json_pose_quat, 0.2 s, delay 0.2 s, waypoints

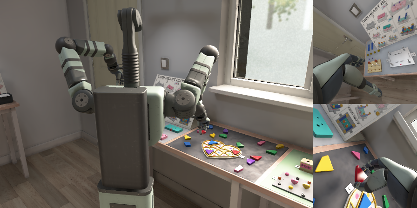R 433 -305 61, 4 -1 -100, 91 -41 4, 32, tips 13 16 105, 20 60 105, 5 60 105, -8 34 50. L 524 203 307, 0 0 -100, -100 0 0, 81, tips 13 10 103, 18 -89 104, 3 -89 105, -11 -90 102. Base. Camera -914 -262 661, 94 16 -31, 16 -99 -2
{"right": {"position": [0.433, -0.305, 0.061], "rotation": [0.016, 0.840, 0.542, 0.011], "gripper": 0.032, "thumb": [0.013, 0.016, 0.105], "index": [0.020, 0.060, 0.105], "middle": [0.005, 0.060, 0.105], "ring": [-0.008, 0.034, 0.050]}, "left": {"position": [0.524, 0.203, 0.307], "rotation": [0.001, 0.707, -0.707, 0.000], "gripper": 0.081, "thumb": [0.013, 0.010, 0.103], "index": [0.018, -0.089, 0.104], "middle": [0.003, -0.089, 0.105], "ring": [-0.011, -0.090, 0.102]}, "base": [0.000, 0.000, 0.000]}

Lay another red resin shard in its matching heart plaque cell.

{"right": {"position": [0.367, -0.336, 0.061], "rotation": [0.028, 0.656, 0.754, 0.038], "gripper": 0.017, "thumb": [0.014, 0.023, 0.103], "index": [0.020, 0.056, 0.104], "middle": [0.005, 0.057, 0.104], "ring": [-0.008, 0.035, 0.049]}, "left": {"rotation": [0.000, 0.707, -0.707, 0.000]}}
